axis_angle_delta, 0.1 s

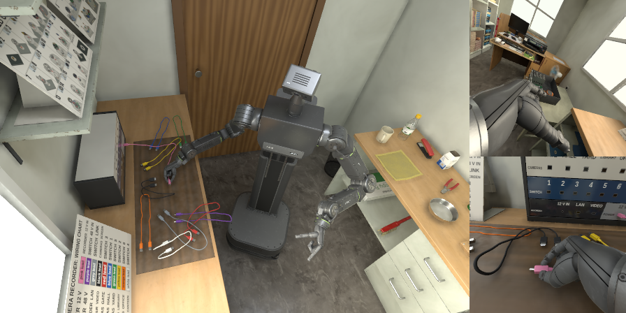R 257 -556 20, 60 13 -79, 23 -97 1, 0, tips 11 30 104, 18 48 105, 6 37 54, -8 34 48, -18 33 44. L 501 181 201, 56 -74 -37, -76 -64 11, 61, tips 13 11 103, 13 -88 104, 5 -37 62, -8 -34 56, -18 -32 50. Base. Camera 1027 -56 1282, -64 -12 -76, -27 96 8

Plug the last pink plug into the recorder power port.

right position: 0.0 -0.1 2.1; gripper: 0.0; thumb: 0.5 1.8 -0.7; index: -0.1 -1.7 -0.8; middle: 0.0 0.0 -0.1; ring: 0.0 0.0 0.0; little: 0.0 0.1 -0.1
left position: 0.0 0.0 0.0; gripper: 6.0; thumb: 0.0 0.0 0.0; index: 0.0 -0.1 0.0; middle: 0.0 0.0 0.0; ring: 0.0 0.0 0.0; little: 0.0 0.0 0.0
base: 0.0 0.0 0.0
